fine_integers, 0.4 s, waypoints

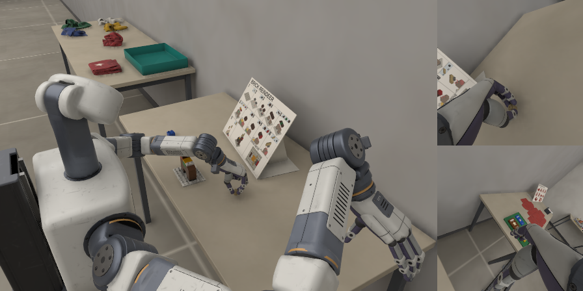R 499 -439 328, 0 0 -100, 42 -91 0, 96, tips 15 -12 123, 21 106 124, 4 106 125, -13 107 122, -28 104 102. L 544 162 32, 0 0 -100, -95 32 0, 8, tips 16 -35 124, 24 -56 125, 6 -60 125, -9 -41 58, -21 -40 52. Base. Camera 25 -700 853, 39 75 -53, 88 -48 -2
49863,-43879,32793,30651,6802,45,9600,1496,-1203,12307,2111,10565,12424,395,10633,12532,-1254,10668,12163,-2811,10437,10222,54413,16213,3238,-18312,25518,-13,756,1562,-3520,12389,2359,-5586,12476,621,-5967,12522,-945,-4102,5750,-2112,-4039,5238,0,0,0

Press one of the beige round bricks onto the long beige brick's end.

49821,-43866,32851,30647,6801,50,9600,1492,-1200,12307,2112,10562,12425,393,10631,12533,-1256,10665,12164,-2812,10435,10223,50957,23050,9202,-16180,26921,-15,0,1562,-4425,12088,2258,-5389,12380,581,-5408,12308,-1004,-4355,5538,-2110,-4139,5090,2,2,1
